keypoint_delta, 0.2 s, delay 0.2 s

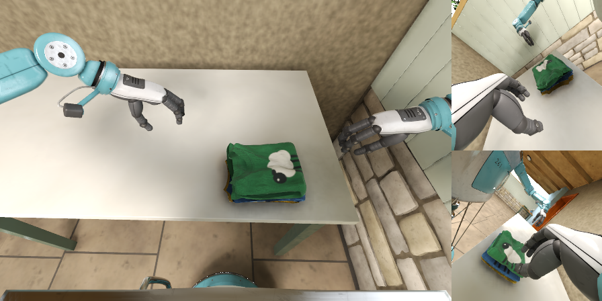R 296 385 281, -39 92 2, -92 -39 5, 26, tips 15 26 124, 21 67 125, 4 68 125. L -154 372 352, 13 99 3, -96 13 -23, 60, tips 15 -9 125, 21 -84 125, 4 -84 125. Base. Head 0 54. Camera 1363, 0 81 58, 100 0 0

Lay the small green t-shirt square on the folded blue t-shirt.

R502496498497499500505503500t500500500i500500500m500501501 L493499498505499502496500502t500499500i500500500m500500500 B500500500
